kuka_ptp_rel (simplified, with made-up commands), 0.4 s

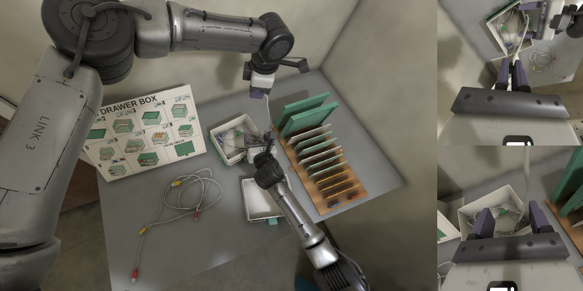R joints 22 16 -50 88 -21 -30 -129, 579 -18 125, 87 38 -32, 40 -91 0, 65. L joints 102 8 -117 70 111 -71 -27, 612 22 335, 0 0 -100, -99 -15 0, 10. Torso joints 577. Base. Head 17 66. Camera 216 17 802, 39 12 -91, 29 -96 0

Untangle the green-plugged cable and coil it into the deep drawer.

R: PTP_REL {A1 6.71, A2 1.93, A3 -2.83, A4 6.34, A5 8.21, A6 -8.92, A7 -2.39}
R: GRIP(51.1)
L: PTP_REL {A1 0.01, A2 0.07, A3 -0.03, A4 0.30, A5 -0.01, A6 0.08, A7 0.18}
L: GRIP(0.0)
